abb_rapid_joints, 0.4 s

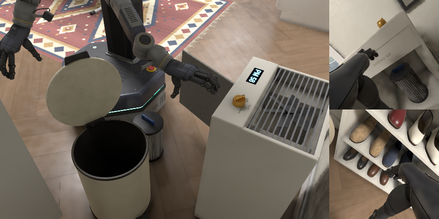R joints -42 7 0 90 -25 -69 45, 428 11 506, 0 0 -100, 100 0 0, 96, tips 15 -12 123, 21 106 124, 4 106 125, -13 107 122, -28 104 102. L joints 85 -19 -22 83 83 27 -78, 210 547 457, 0 51 -86, 1 -86 -51, 96, tips 15 36 106, 21 -130 107, 4 -130 108, -13 -131 105, -30 -123 86. Torso joints 340. Camera 851 824 1076, -61 -37 -70, -53 85 1
T_ROB_R: MoveAbsJ [-41.6,6.7,0.2,89.6,-25.2,-68.8,44.7], vmax, fine, tool0;
T_ROB_R: g_MoveTo 96.0;
T_ROB_R: Set_thumb [14.9,-12.0,123.1];
T_ROB_R: Set_index [21.1,105.6,124.2];
T_ROB_R: Set_middle [3.9,106.3,125.3];
T_ROB_R: Set_ring [-12.6,106.7,121.6];
T_ROB_R: Set_little [-28.2,104.3,102.2];
T_ROB_L: MoveAbsJ [85.4,-19.2,-22.0,83.0,82.5,27.0,-78.0], vmax, fine, tool0;
T_ROB_L: g_MoveTo 96.0;
T_ROB_L: Set_thumb [15.3,36.0,106.2];
T_ROB_L: Set_index [21.0,-129.8,106.7];
T_ROB_L: Set_middle [3.8,-130.4,108.2];
T_ROB_L: Set_ring [-12.7,-130.7,104.5];
T_ROB_L: Set_little [-30.1,-122.6,86.3];
Set_torso [340.3];

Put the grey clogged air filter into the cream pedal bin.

T_ROB_R: MoveAbsJ [-40.8,6.9,-0.6,90.5,-25.0,-69.8,44.3], vmax, fine, tool0;
T_ROB_L: MoveAbsJ [85.9,-19.5,-22.2,84.1,83.8,26.7,-79.8], vmax, fine, tool0;
T_ROB_L: Set_thumb [15.9,36.0,106.7];
T_ROB_L: Set_index [21.0,-129.6,107.2];
T_ROB_L: Set_middle [3.9,-130.8,107.8];
T_ROB_L: Set_little [-30.8,-124.8,83.4];
Set_torso [297.8];
